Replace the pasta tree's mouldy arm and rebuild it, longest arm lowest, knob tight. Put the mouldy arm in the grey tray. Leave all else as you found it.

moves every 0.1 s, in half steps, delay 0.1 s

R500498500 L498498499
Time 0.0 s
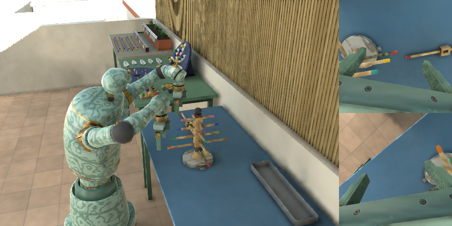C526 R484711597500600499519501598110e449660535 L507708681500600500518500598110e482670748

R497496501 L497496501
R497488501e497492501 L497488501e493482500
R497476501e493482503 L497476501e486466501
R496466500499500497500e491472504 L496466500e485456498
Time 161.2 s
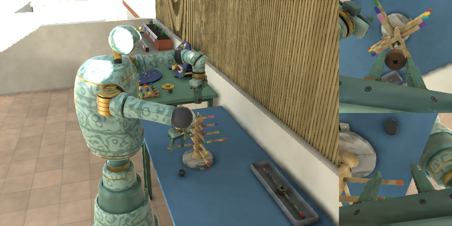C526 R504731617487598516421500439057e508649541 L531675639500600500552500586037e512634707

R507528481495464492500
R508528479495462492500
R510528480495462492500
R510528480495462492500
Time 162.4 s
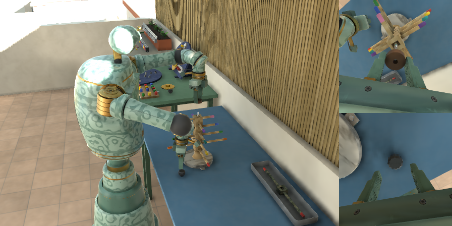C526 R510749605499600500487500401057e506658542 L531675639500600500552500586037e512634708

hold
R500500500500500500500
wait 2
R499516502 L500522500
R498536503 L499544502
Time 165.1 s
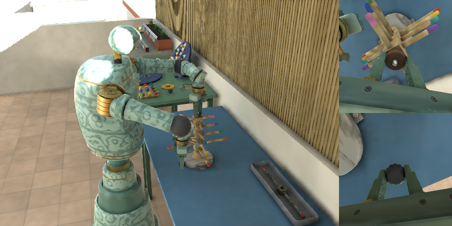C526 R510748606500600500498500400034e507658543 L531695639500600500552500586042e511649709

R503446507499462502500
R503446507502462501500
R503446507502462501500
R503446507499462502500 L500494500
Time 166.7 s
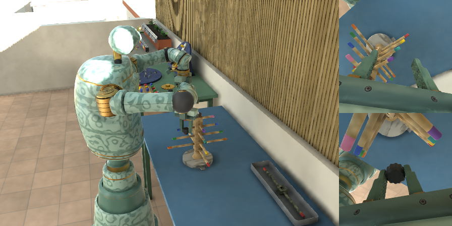C526 R516703616500600500590500457034e509632546 L512682672501600499552500586067e491640741

R520464533502464501500 L441496595
R520466536500462500500 L443496592502500501503
R520466536500462500500 L455496573
R520466536500462500500 L468498553
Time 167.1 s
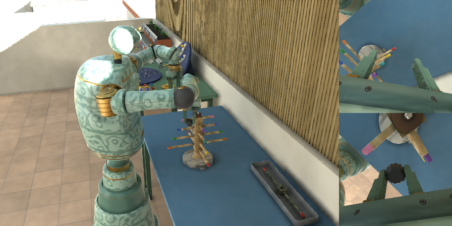C526 R521695623500600500599500485034e510631552 L500681692501600499552500586070e467639756

R523466535500462500500 L483500527
R522466537500462500500
R522466537500462500500e502516539
R522466537502462501500e504536540
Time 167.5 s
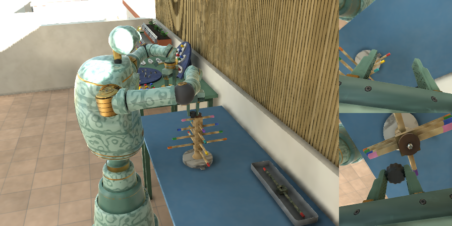C526 R525688631500600500599500513034e511630560 L496681700500600500552500586070e456638760

R520466536502462501500e502536543
R520468533501464498500e499528544
R517472529501470498500e497528543 L497498501
R511482521501480498500e497532536
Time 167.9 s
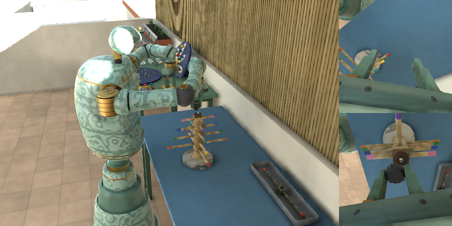C526 R530681638499600500591501541034e511637570 L496681700500600500552500586070e456638759

R505490510499490497500e497520520
hold
R498500499500500500500
R498498499
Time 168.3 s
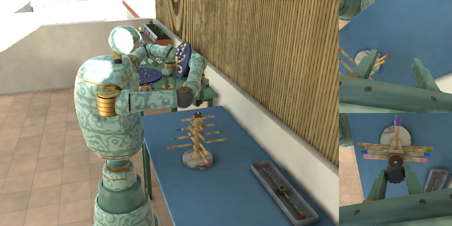C526 R532678641501600500587500550034e511641574 L495681700500600500552500586070e456639760

R498502499
R502522497
R501542494e498544496
R501538494e497544498
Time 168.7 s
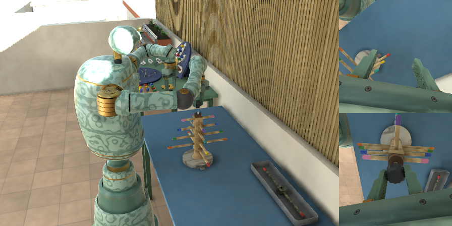C526 R532682641500600500587500549034e511643574 L495681700500600500552500586070e456639760

R499528497e497530501
R498520499e497522501
R500514500
R500510500
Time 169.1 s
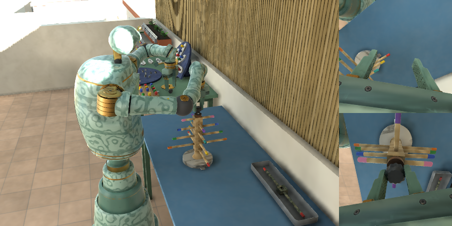C526 R532688640500600500587500549034e510650574 L495681700500600500552500586070e456638760

R497504501
hold
hold
R497502501500544500500
R497502501500590500500
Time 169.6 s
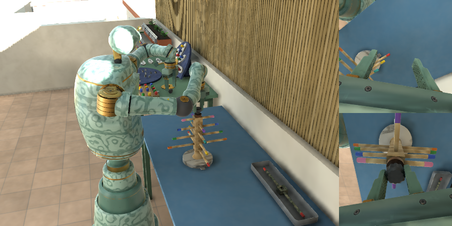C526 R532688640501600500587500549034e510651574 L495681700500600500552500586070e456638760

R497502501500608500500
R497502501499608497500
R498502499499610497500
R498502499499608497500
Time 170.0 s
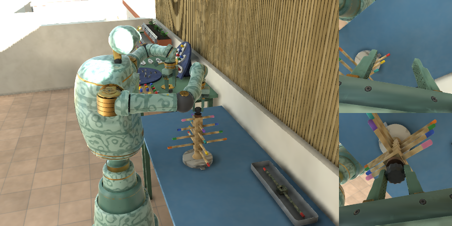C526 R532688640500600500598500479034e511644572 L495681700500600500552500586070e456638760

R498502499498608496500
R498502499498608496500
R497502498498608496500
R497502498498608496500
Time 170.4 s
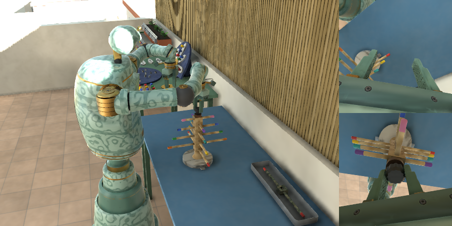C526 R532688640499600501552501415034e511637571 L495681700500600500552500586070e456638760

R497502498495608497500
R497502498495608497500
R497502498495608497500
R498502496495606497500
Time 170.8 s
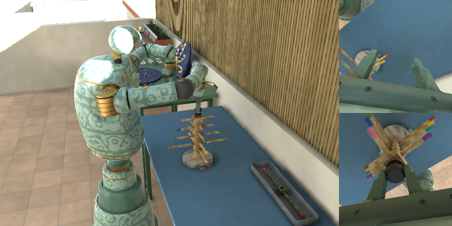C526 R532688640500600502474502403034e510629571 L495681700500600500552500586070e456638760

R498502496496608500500
R498502496496610500500
R498502496494608499500
R498502496496608500500
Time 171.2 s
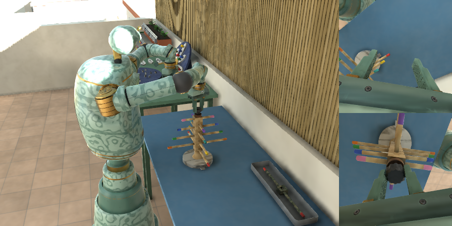C526 R532688641500600502412501452034e509622572 L495681700500600500552500586070e456638760

R498502496496608500500e484458523
R498502496496608500500e487470520
R498502496496608500500e491482511
R498502496497608498500e497494505 L501498498
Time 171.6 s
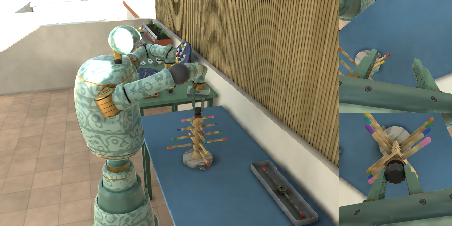C526 R532688641500600501405500530034e506614575 L495681700500600500552500586070e456638760

R498502496497608498500e500500504
R498502496497610498500e500500504
R498500496494608499500e498500503
R498500496494608499500e499502502
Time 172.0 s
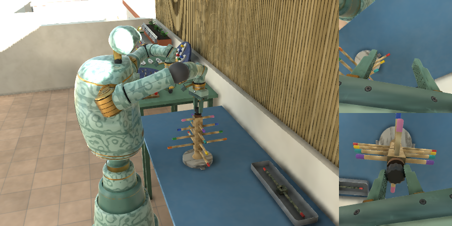C526 R532688641500600502456498590034e506613575 L496681700500600500552500586070e456638760

R498500496495608497500e498498503
R498500496495606497500e496494510
R498500496494608499500e496496510
R498500496494608499500
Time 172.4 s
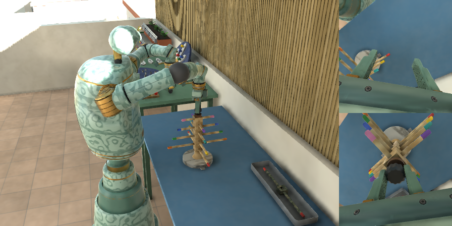C526 R532688641500600502535498594034e506613575 L496681700500600500552500586070e456638760

R497500493494608499500
R497500493494600499500
R499500494496562500500
R499500494496522500500
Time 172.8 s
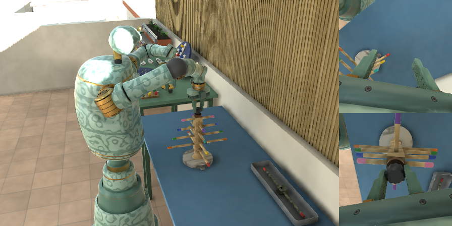C526 R532688641500600502591499542034e503609578 L496681700500600500552500586070e456639760

hold
hold
R499500494497500501514
hold
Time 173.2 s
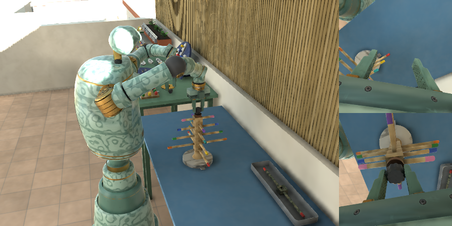C526 R532688641501600501595499532034e503608579 L496681700500600500552500586070e456639760

hold
R498498499
R497498501497492501500
R497500501499454502500
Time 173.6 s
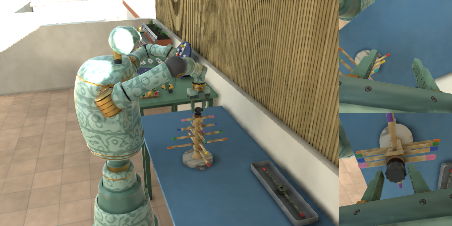C526 R532689640500600500595500532048e503608579 L496680700500600500552500586070e456639759

R500500500502414501500
R500500500502396501500
R500500500501394503500
R498500499501392503500
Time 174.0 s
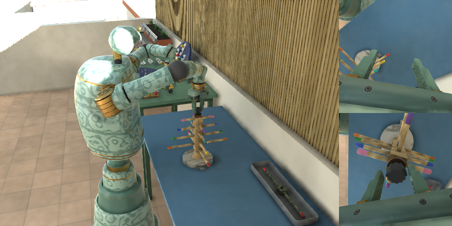C526 R532689640500600500565500576048e505613576 L496681700500600500552500586070e456639760

R500500500501392503500
R500500500501392503500
R500500500501392503500
R497498501502392501500
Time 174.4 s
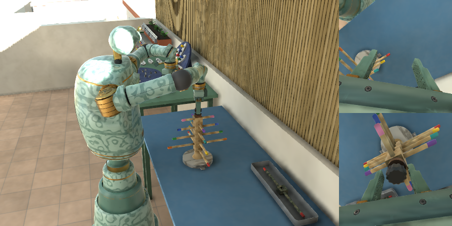C526 R532689640500600500490500600048e509622573 L496680700500600500552500586070e456639760

R497500501502392501500
R497500501501392503500
R500500500501392503500
R500500500502392501500
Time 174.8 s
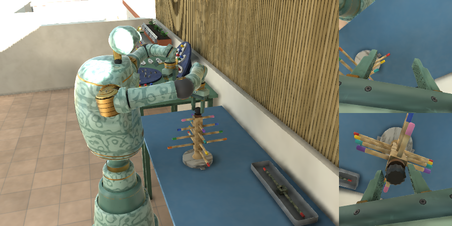C526 R532688640500600500421500562048e510630571 L496680700500600500552500586070e456639760

R500500500500392500500
R500498500500394500500
R499498502501394503500
R497500501501392503500
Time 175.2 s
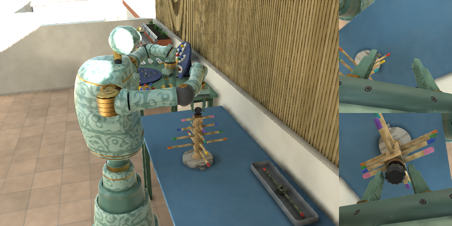C526 R532688640500600500401500486048e511638571 L496681700500600500552500586070e456639759

R498500499500394500500
R500500500500392500500
R499498502499392502500
R499500502501392503500
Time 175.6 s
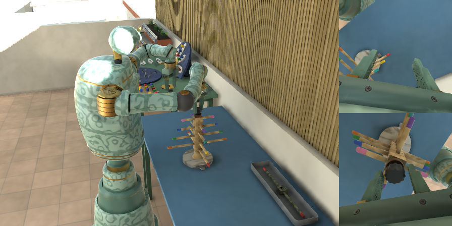C526 R532688640500600500442500419048e511645572 L496681700500600500552500586070e456639759

R499500502502392501500
R500498500502392501500
R500498500500392500500
R500500500499392502500
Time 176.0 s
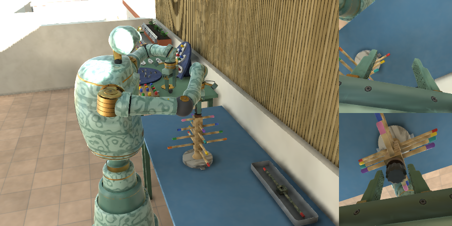C526 R532688640500600500519500402048e510652574 L496681700500600500552500586070e456639759

R497500501499392502500e497508505
R497500501501392503500e499498497
R499498497502394501500e502494497
R500498500502392501500
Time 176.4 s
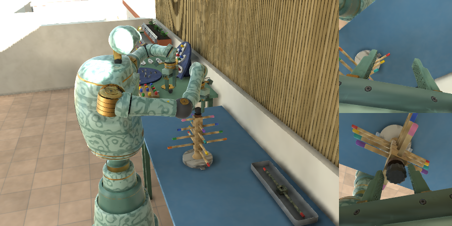C526 R532688640500600500584500446048e509654575 L496680700500600500552500586070e456638760

R500498500500392500500
R499500502499392502500
R499500502499400502500
R500500500500438500500
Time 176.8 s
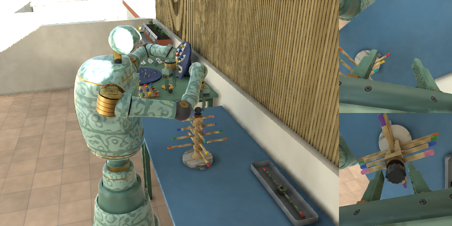C526 R532688640500600500597500524048e508658576 L496681700500600500552500586070e456638759

R498498499500478500500
hold
R500500500500502500460
R500500500500500500460
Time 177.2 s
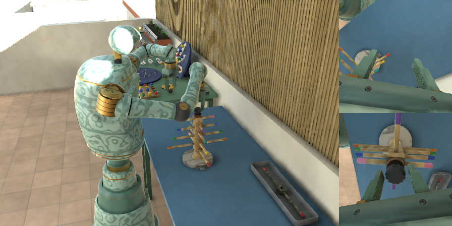C526 R532688640500600500587500550048e507660578 L496681700500600500552500586070e456638759

R501500498500500500465
hold
R501500498500508500500
R501500498500546500500
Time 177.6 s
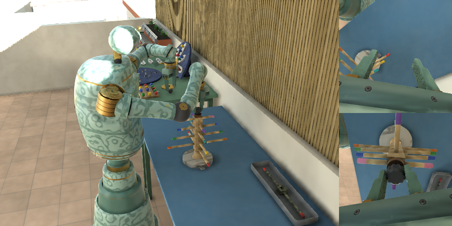C526 R532688640500600500587500550034e507660577 L495681700500600500552500586070e456638759

R501500498498586499500
R501500498498604499500
R499500497499608497500
R499500497499608497500e509466489
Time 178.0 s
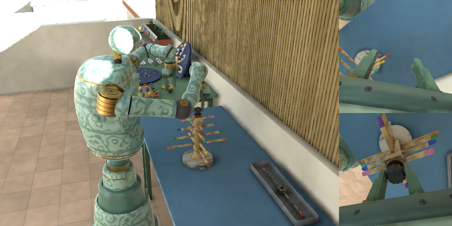C526 R532688640499600500600501499034e509655575 L496681700500600500552500586070e456638760

R498500496497608498500
R497502498497610498500
R497502498498610496500
R495502497497610498500e503468495
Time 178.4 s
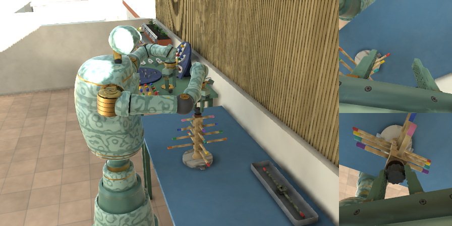C526 R533688640499600501569501428034e510648573 L496681700500600500552500586070e456638760

R494502499497610498500
R494502499497608498500
R494502499495608497500
R493502500494608499500
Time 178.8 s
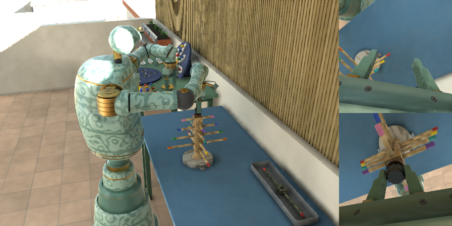C526 R533688640500600502495502400034e511641571 L496681700500600500552500586070e456638759

R493502500496608500500
R494502501496610500500
R494502501496610500500
R494502501497610501500
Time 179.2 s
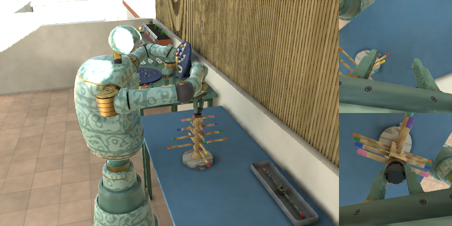C526 R533688640500600501424501435034e511632571 L496680699500600500552500586070e456638759

R496502502498608499500
R496502502498608499500
R498502503498610499500
R498502503497610498500
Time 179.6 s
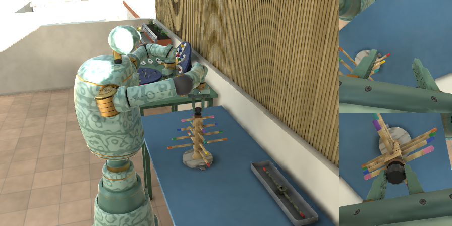C526 R532688640500600501400500510034e509624572 L495680699500600500552500586070e456638759

R498502503497610498500
R501502503497608498500
R501502503498610496500
R502502501496608495500e488474519
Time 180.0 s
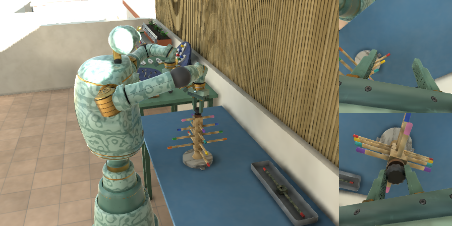C526 R532688640499600501439499579034e507617574 L495680700500600500552500586070e456638759

R502502501495608497500e494490510
R503502499496608495500e499498506
R503502499496610495500e498496508
R503502499495608497500e496496510
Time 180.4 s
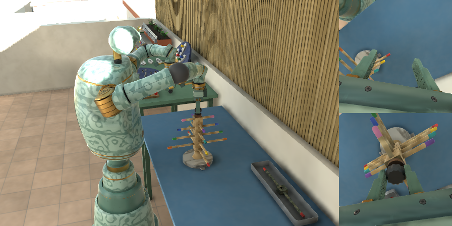C526 R532688641499600502515499599034e506614576 L495680700500600500552500586070e456638760

R504502498495608497500
R502500497495610497500
R502500497494602499500
R500500496496564500500
